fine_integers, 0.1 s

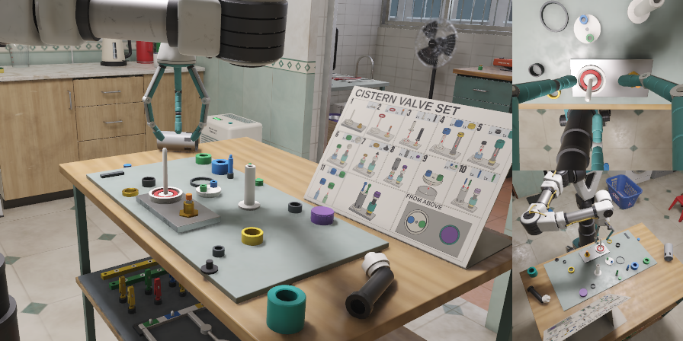R 404 -159 977, 0 0 -100, -60 -80 0, 64, tips 0 -38 199, 33 19 200, -33 19 199. Base. Camera -203 -1025 1240, 66 68 -31, 72 -69 3
40394,-15867,97733,29749,-10007,-39,6376,0,-3835,19922,3319,1921,19962,-3313,1888,19937,0,0,0

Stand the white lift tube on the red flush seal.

45952,-20774,97730,29759,-10011,5,6402,0,-3798,19925,3357,1895,19893,-3300,1874,19943,-6,14,2
